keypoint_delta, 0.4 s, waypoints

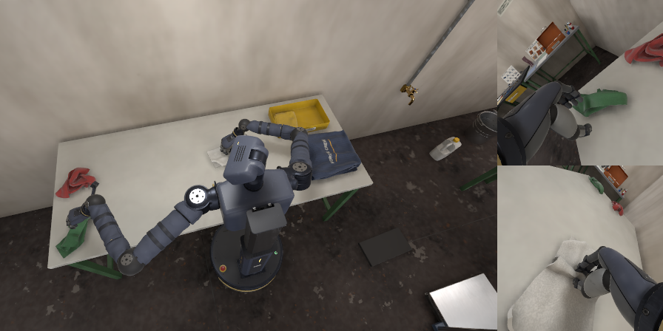R -61 1348 869, -3 100 -1, -90 -3 -44, 5, tips 16 39 123, 21 59 125, 4 60 125, -13 56 122, -28 57 109. L -720 1217 390, -13 99 -3, 97 13 19, 50, tips 15 -15 124, 21 -79 125, 4 -79 125, -13 -80 122, -28 -81 109. Base. Camera 2170, 4 87 50, 100 -5 0

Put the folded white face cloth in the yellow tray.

R501489500494500498504501503t500511496i500493498m500496499r500499500l500500500 L500500500504501501496500499t500500500i500500500m500501500l500500500 B500500500
